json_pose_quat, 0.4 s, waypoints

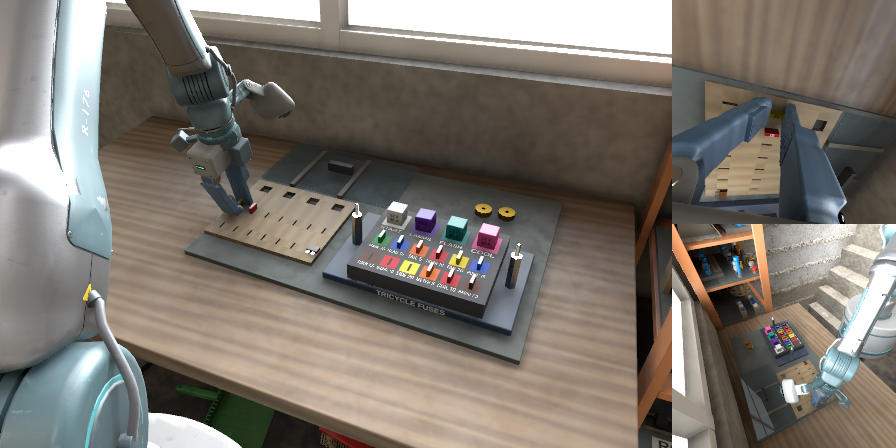R 588 263 31, 19 -1 -98, 98 0 19, 17. Base. Camera -29 -254 559, 71 37 -60, 44 -90 -4
{"arm": {"position": [0.588, 0.263, 0.031], "rotation": [0.069, 0.706, 0.702, 0.065], "gripper": 0.017}, "base": [0.000, 0.000, 0.000]}

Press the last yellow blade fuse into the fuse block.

{"arm": {"position": [0.589, 0.262, 0.040], "rotation": [0.069, 0.706, 0.702, 0.066], "gripper": 0.000}}
